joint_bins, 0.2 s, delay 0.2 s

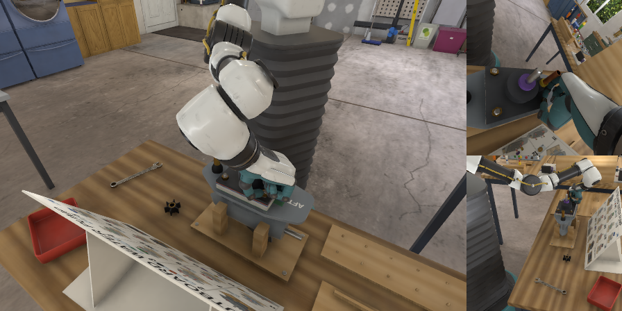R joints 45 30 52 59 -105 -92, 511 -397 194, 0 0 -100, 13 99 0, 1, tips 17 35 105, 21 58 108, 7 43 70, -10 40 62, -21 39 56. Torso joints 450. Base. Camera 797 -609 562, -71 35 -61, 44 90 1

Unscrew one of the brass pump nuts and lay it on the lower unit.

94 139 175 134 166 201 18 127 129 127 128 128 128 128 128 128 128 128 128 128 128 128 128 128 128 128
